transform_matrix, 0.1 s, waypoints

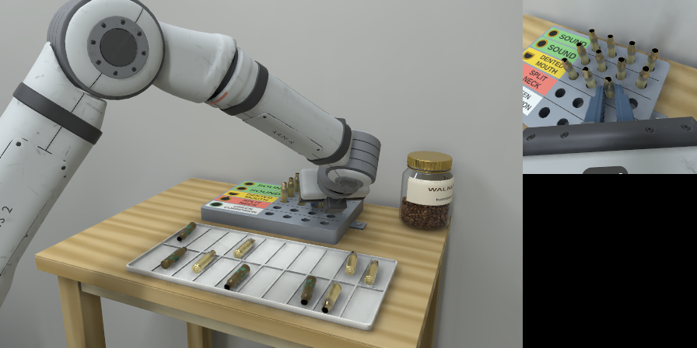R 691 214 45, 28 77 -57, 94 -34 0, 13. Camera 208 -501 355, 43 86 -29, 89 -45 0
matrix: 0.196 0.940 0.281 0.691 0.539 -0.342 0.769 0.214 0.819 0.001 -0.574 0.045; gripper: 0.013

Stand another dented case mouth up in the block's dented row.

matrix: 0.196 0.940 0.281 0.690 0.540 -0.342 0.769 0.212 0.819 0.001 -0.574 0.046; gripper: 0.019
